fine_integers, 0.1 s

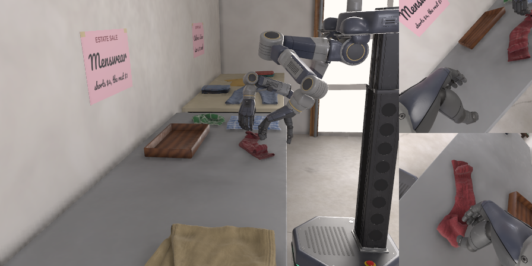R 466 -99 834, -5 -28 -96, 19 94 -29, 35, tips 15 22 124, 21 72 125, 4 72 125, -13 72 122, -27 74 109. L 363 395 932, 8 -3 -100, -93 36 -8, 76, tips 15 -1 124, 21 -93 126, 4 -92 125, -13 -92 122, -27 -91 109. Base. Camera 422 1674 1357, 17 -94 -30, -99 -16 -5
46625,-9929,83362,-3107,-30676,4541,3479,1473,2206,12430,2065,7180,12524,410,7190,12502,-1261,7194,12158,-2729,7386,10916,36320,39520,93217,-17540,25467,-1085,7618,1541,-131,12400,2081,-9256,12557,402,-9243,12525,-1294,-9245,12165,-2694,-9090,10852,0,0,0

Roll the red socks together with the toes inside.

46477,-10713,83168,-3255,-30895,2907,3475,1483,2192,12429,2064,7123,12589,411,7203,12499,-1234,7202,12155,-2734,7406,10941,36331,39525,93214,-17542,25467,-1086,7607,1530,-121,12397,2077,-9250,12559,361,-9268,12546,-1290,-9255,12164,-2759,-9371,10722,3,0,0
